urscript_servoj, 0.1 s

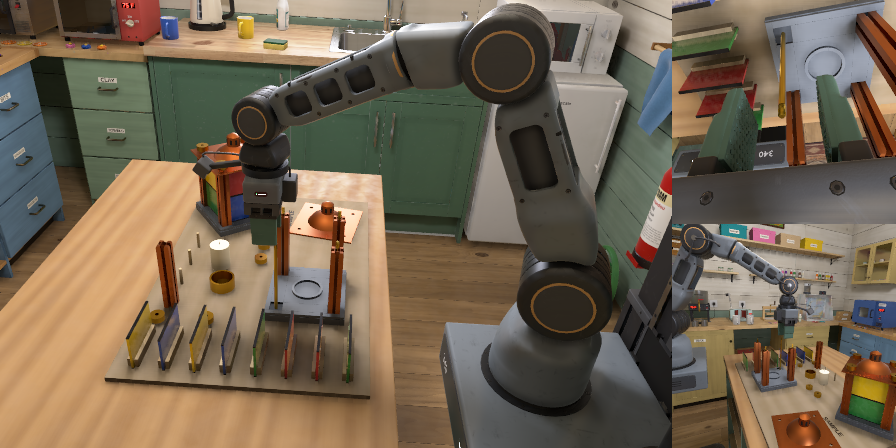R joints 19 18 100 0 62 -20, 479 -146 184, -1 0 -100, 1 -100 -1, 45. Torso joints 512. Base. Camera 363 598 649, 1 -86 -52, -100 -4 5
servoj([0.3372, 0.3201, 1.7507, 0.0031, 1.0782, -0.3487])
rq_move(134)
set_torso([0.512])
set_base([0.000, 0.000, 0.0000])

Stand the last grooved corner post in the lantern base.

servoj([0.3071, 0.4721, 1.5494, 0.0052, 1.1221, -0.3187])
set_base([0.000, 0.000, -0.0006])
